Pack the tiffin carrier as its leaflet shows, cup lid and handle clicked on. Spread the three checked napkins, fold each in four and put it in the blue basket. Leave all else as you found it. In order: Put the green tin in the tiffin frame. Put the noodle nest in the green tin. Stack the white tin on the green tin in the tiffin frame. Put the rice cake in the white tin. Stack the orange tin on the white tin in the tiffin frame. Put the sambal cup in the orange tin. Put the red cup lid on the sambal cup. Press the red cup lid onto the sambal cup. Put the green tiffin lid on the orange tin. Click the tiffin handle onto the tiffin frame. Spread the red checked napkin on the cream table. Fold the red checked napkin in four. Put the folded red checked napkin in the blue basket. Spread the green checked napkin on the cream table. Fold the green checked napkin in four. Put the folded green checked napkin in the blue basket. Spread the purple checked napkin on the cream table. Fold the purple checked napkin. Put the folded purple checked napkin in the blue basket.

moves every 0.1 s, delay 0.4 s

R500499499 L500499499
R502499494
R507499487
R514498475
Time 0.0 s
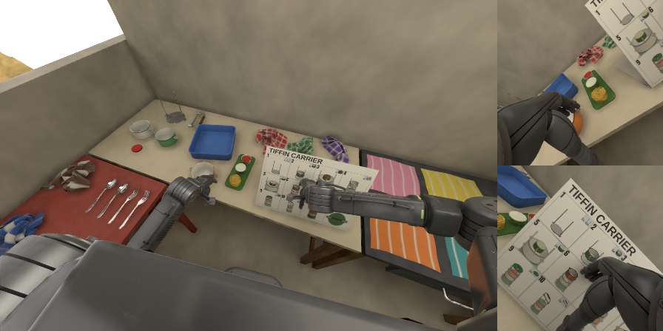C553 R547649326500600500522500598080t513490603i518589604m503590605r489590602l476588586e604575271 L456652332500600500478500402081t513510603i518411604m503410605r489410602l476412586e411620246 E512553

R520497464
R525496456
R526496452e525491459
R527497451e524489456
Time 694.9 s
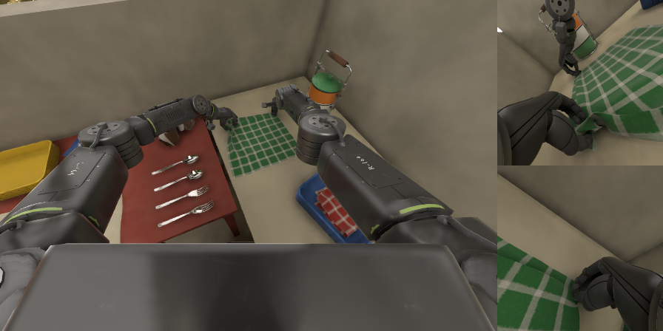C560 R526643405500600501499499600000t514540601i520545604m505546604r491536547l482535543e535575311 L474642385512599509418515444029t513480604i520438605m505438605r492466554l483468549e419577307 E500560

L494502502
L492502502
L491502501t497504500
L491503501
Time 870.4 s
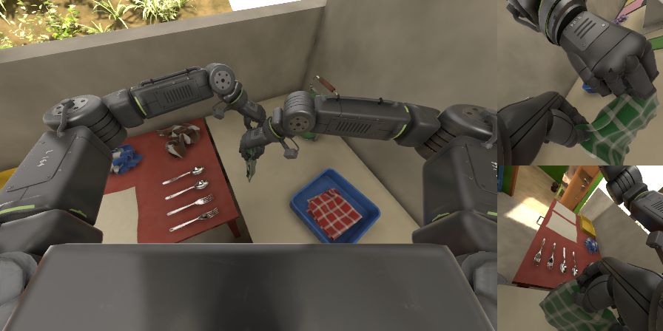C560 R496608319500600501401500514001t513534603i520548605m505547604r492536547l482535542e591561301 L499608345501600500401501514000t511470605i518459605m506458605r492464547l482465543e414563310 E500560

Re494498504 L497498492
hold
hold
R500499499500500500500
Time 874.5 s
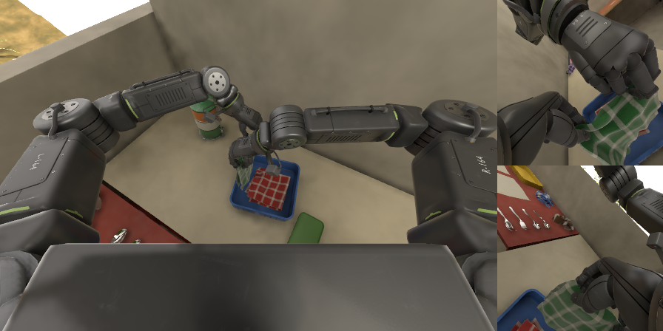C560 R490607313499600501404499527001t513534603i520547605m505547604r492536547l482535542e587561304 L497607338501600500404501526000t511470605i518459605m506458605r492464547l482465543e411564309 E500560

hold
hold
hold
hold
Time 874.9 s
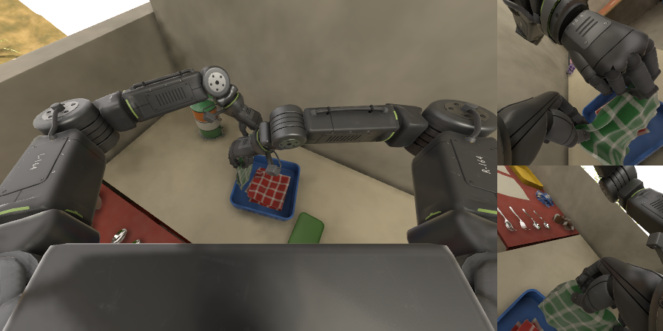C560 R490607313499600501404499527001t513534603i520547605m505547604r492536547l482535542e587561304 L497607338501600499404501526000t511470605i518459605m506458605r492464547l482465543e411564309 E500560

hold
hold
hold
hold
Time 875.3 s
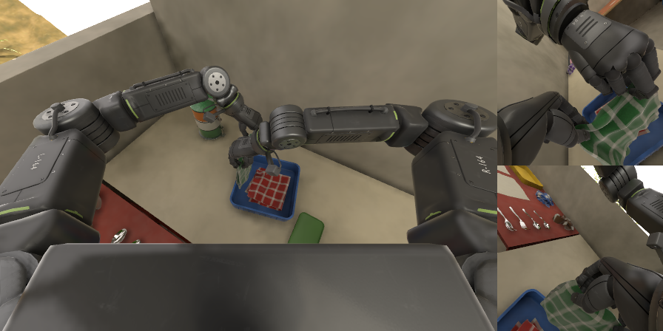C560 R490607313499600501404499527001t513534603i520547605m505547604r492536547l482535542e587561304 L497607338501600500404501526000t511470605i518459605m506458605r492464547l482465543e411564309 E500560

hold
hold
hold
R500506499 L500506499
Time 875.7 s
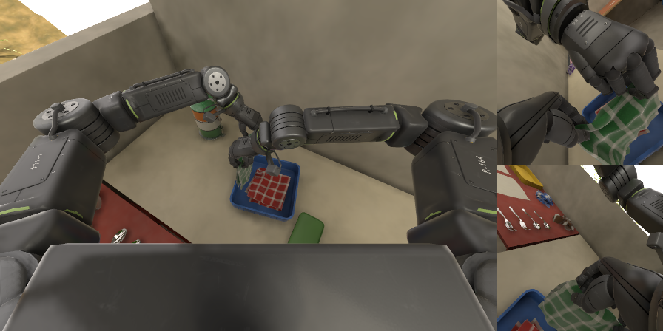C560 R490607313499600501404499527001t513534603i520547605m505547604r492536547l482535542e587561304 L497607338501600500404501526000t511470605i518459605m506458605r492464547l482465543e411564309 E500560

R501513498 L501513498
R501519498 L501519498
R502521498 L501520498
R501521498 L501521498
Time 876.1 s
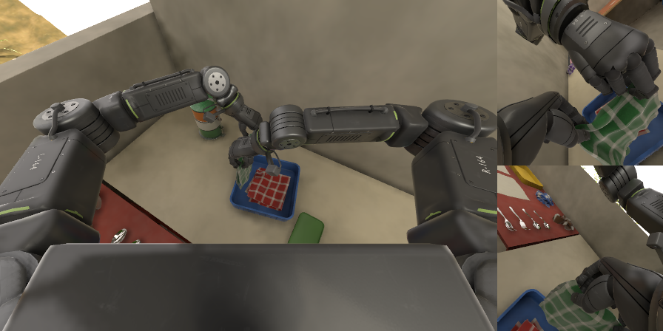C560 R490607313499600501404499527001t513534603i520547605m505547604r492536547l482535542e587561304 L497607338501600500404501526000t511470605i518459605m506458605r492464547l482465543e411564309 E500560

R501521498 L501521498
R501521498 L501521498
R501521498 L501520498
R501519498 L501518499
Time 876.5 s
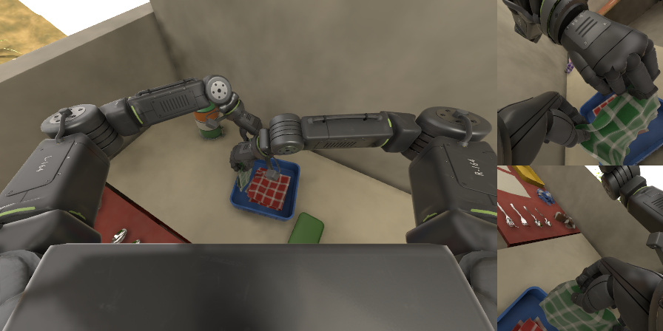C560 R490614313499600501404499527001t513534603i520547605m505547604r492536547l482535542e587565303 L497614338501600499404501526000t511470605i518459605m506458605r492464547l482465543e412567308 E500560

R501517498 L501517499
R502515498 L501515499
R502515498 L501514498
R503515498 L502514498
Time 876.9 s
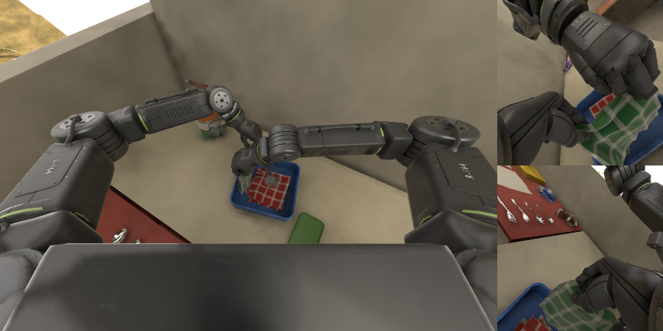C560 R490622313499600501404499527001t513534603i520547605m505547604r492536547l482535542e587569302 L497622338501600499404501526000t511470605i518459605m506458605r492464547l482465543e413571307 E500560

R503515498 L503515498e505505500
R504515498 L504515498
R504515498 L504515498
R503511498 L503511498
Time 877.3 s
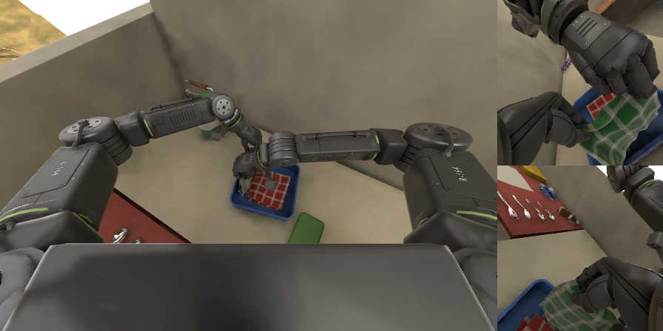C560 R491626313499600501404499527001t513534603i520547605m505547604r492536547l482535542e588572300 L498626338501600499404501526000t511470605i518459605m506458605r492464547l482465543e414574307 E500560

hold
hold
hold
hold
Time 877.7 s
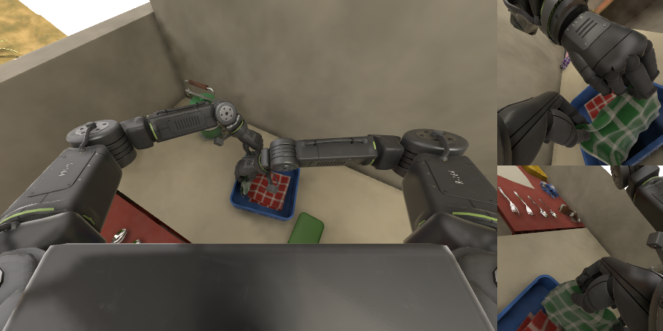C560 R492631312499600501404499527001t513534603i520547605m505547604r492536547l482535542e588575299 L499631337501600499404501526000t511470605i518459605m506458605r492464547l482465543e416576307 E500560

hold
hold
hold
hold
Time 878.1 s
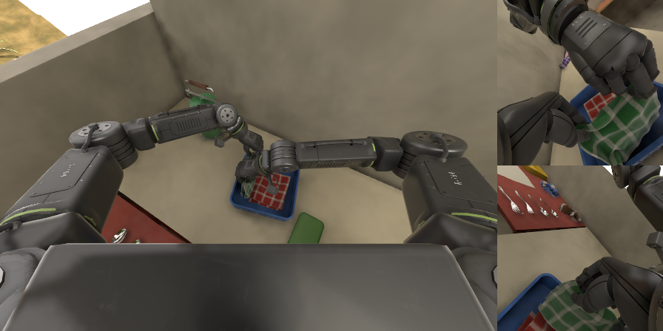C560 R492632312499600501404499527001t513534603i520547605m505547604r492536547l482535542e588575299 L499632337501600499404501526000t511470605i518459605m506458605r492464547l482465543e416576307 E500560

hold
hold
R502504498 L503504498500499500500
R505509497500499500500 L505509497
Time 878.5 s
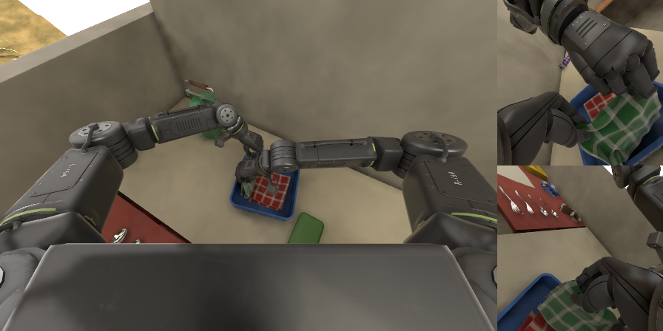C560 R492632312499600501404499527001t513534603i520547605m505547604r492536547l482535542e588575299 L499632337501600499404501526000t511470605i518459605m506458605r492464547l482465543e416576307 E500560

R507513496 L507512497
R509514496 L509513497
R511514495 L511514496
R514515495 L514515495
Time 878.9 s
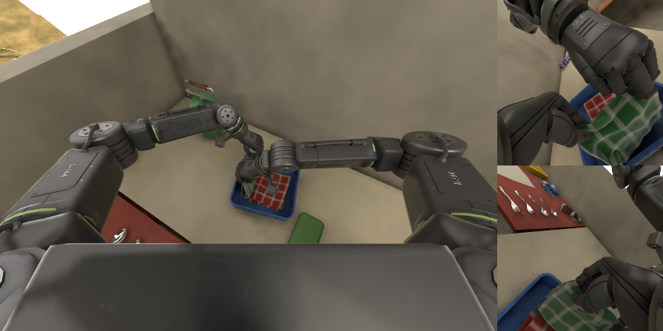C560 R493633312499600501404499527001t513534603i520547605m505547604r492536547l482535542e589575298 L500633337501600499403501526000t511470605i518459605m506458605r492464547l482465543e416577307 E500560

R516515494 L516516494
R517516494 L517516494
R516515494 L516515494
R515514495 L515513495
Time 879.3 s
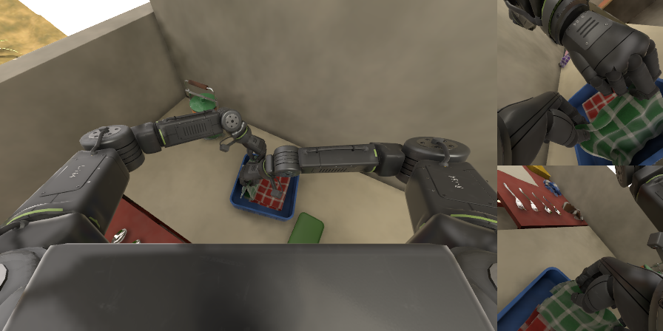C560 R497638311499600501403499526001t513534603i520547605m505547604r492536547l482535542e591577296 L503638336501600499403501526000t511470605i518459605m506458605r492464547l482465543e420579307 E500560

R514513495 L514512495
R514512495 L514512495
R514512495e508498494 L514512495
R514512495 L514512496e516505501
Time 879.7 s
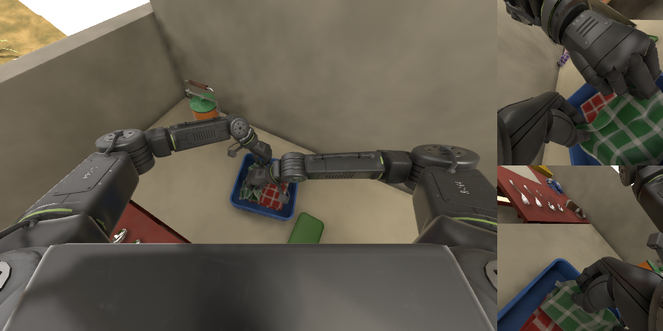C560 R502643309499600501403499526001t513534603i520547605m505547604r492536547l482535542e595578292 L509643335501600499403501526000t511470605i518459605m506458605r492464547l482465543e425582307 E500560

R514513495 L514512496
R514512495 L513512495
R514513495 L514512495
R514512495 L513512495
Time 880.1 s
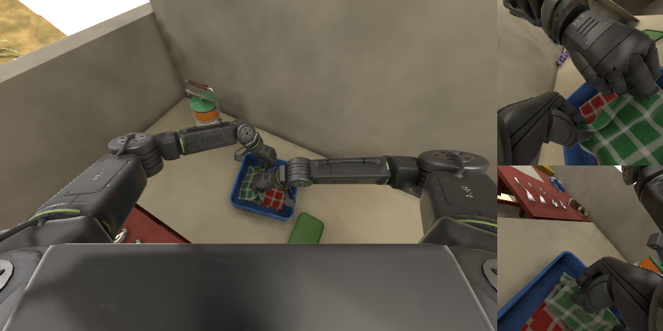C560 R507647308499600501403499526001t513534603i520547605m505547604r492536547l482535542e598578289 L514647333501600499403501526000t511470605i518459605m506458605r492464547l482465543e429585307 E500560

R513512495 L514512495
R513512495 L513512495
R513512495 L514512495
R513512494 L514512495
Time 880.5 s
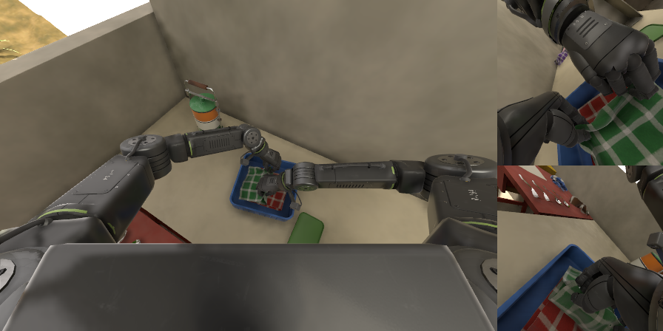C560 R512652307499600501403499526001t513534603i520547605m505547604r492536547l482535542e601578286 L518652332501600499403501526000t511470605i518459605m506458605r492464547l482465543e434587306 E500560

R514512495 L513511495
R513511495 L513511495
R511510496 L510510496
R508509496 L508509497
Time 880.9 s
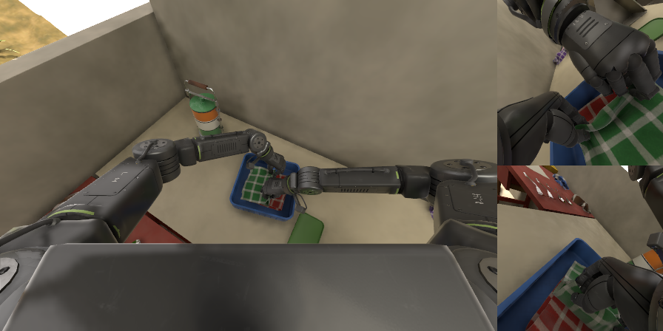C560 R516656306499600501403499526001t513534603i520547605m505547604r492536547l482535542e603578283 L523656331501600499403501526000t511470605i518459605m506458605r492464547l482465543e440589305 E500560

R504506497 L504505498
hold
hold
L499500499
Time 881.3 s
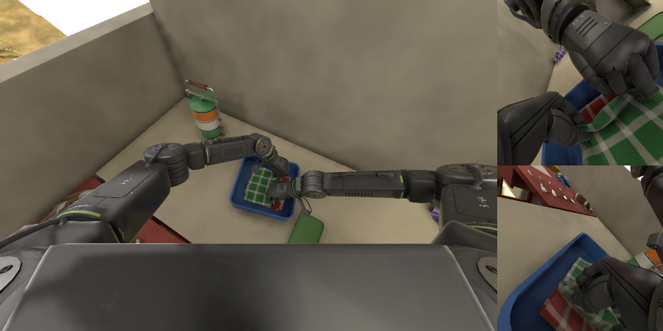C560 R520660305499600501403499526001t513534603i520547605m505547604r492536547l482535542e604578281 L527660330501600499403501526000t511470605i518459605m506458605r492464547l482465543e444591304 E500560

hold
hold
hold
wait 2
R498499499
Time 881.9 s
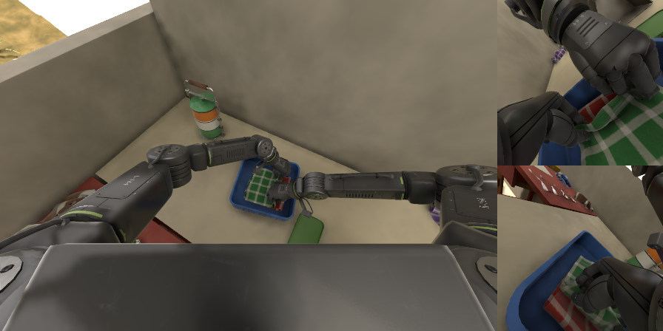C560 R521661304499600501403499526001t513534603i520547605m505547604r492536547l482535542e605579281 L528661329501600499403501525000t511470605i518459605m506458605r492464547l482465543e445592304 E500560

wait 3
R501500499 L501500499t504478492
R503501498t501509496i499495498m500496498r500499501l500500501 L502500498t503482494i499506497m499506496r500500501l500500501
R504501498t500498500i500502500m500503500r500498505l501499503 L504500498t502494498i501496500m499497499r500501503l501501504
R504500497t500494501i500504501m500504501l501498506 L504500497t502496499i501496500r500501505l500501504
R504500497t500487501i501511501m500511501l500499504 L504500497t502503499i501489500m499491500r500501504l500502505
R504499498t500493501i500505501m500505501r500500502 L504499497t502499499i502492499m500496500
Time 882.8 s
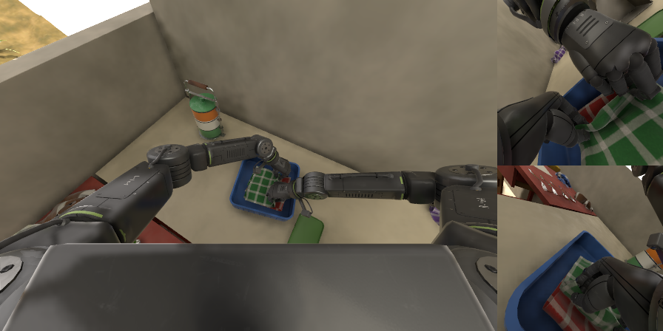C560 R521661304499600501403499526001t513534603i520547605m505547604r492536547l482535542e605578281 L528661329501600499403501525000t511470605i518459605m506458605r492464547l482465543e446592304 E500560

R504500498t500491501i500507500m500507501r500500502l500500501 L504499497t502505499i502486499m500492500r500500502l501501502
R504499498t500494500i500506500m500506500l500500501 L504499498t501509500i500489499m500491500l501500501
Ri500505500m500505500r500500502l500500501 Lt500511500i500490500m500490500r500500502
Rt500497500l500500501
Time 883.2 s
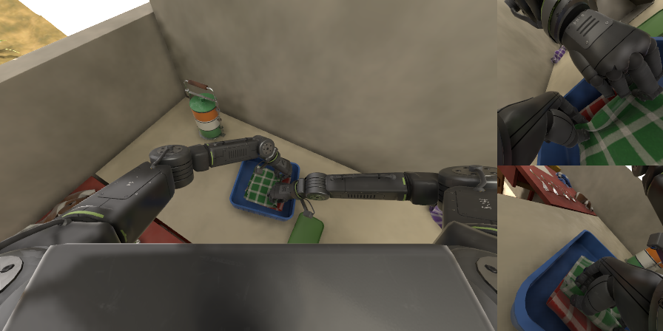C560 R523661304499600501403499526015t513526604i520554605m505554605r492534552l482534547e606578280 L530661329501600499403501525006t512471604i519454606m505451605r492465552l482467548e447592303 E500560

Rr500500502l501499502
Lr500501501
hold
hold
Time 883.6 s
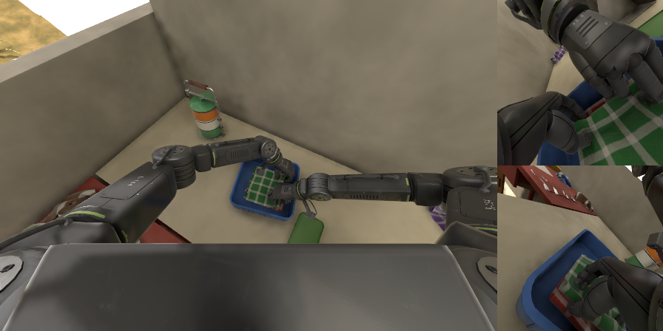C560 R524661304499600501403499526028t513519604i520560606m505560605r492534554l482534548e606577279 L531661329501600499403501526026t513479604i520441605m505441605r492465554l482467550e448592303 E500560

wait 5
R499488499 L499487499m500499500
R499476499 L499475499e491486509
R499466499 L499465499
R499463499 L497463499500499500500
R497465501500502500500 L489463505500497500500
